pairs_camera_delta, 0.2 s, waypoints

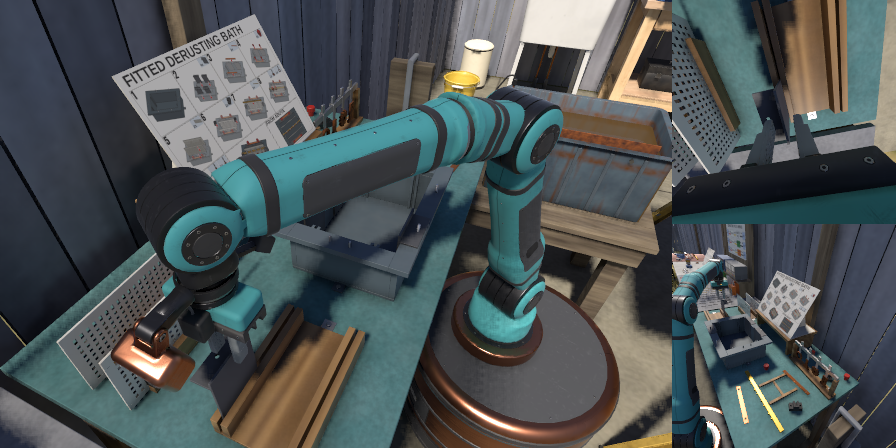R -144 165 556, 0 76 65, 91 27 -31, 27. Base. Camera 639, 0 -76 -65

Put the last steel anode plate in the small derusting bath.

position x=+0 y=+15 z=+13
